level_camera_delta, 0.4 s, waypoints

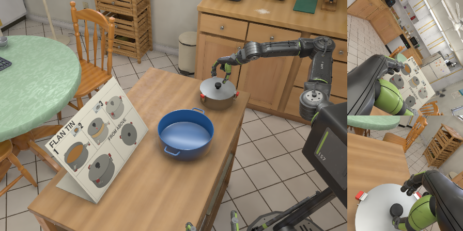R 223 886 1200, -23 97 -10, -61 -6 79, 52, tips 15 13 125, 24 80 126, 6 80 126, -10 40 66, -22 39 59. L 98 719 371, -27 -9 96, 96 -6 26, 96, tips 15 12 123, 21 -106 124, 4 -106 125, -13 -107 122, -28 -104 102. Base. Camera 1031, 0 69 72, 100 0 0

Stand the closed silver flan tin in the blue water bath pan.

R500516500500500500484t500510500i500494500m500494500r500500500l500500500 L500500500500500500500 B500500500
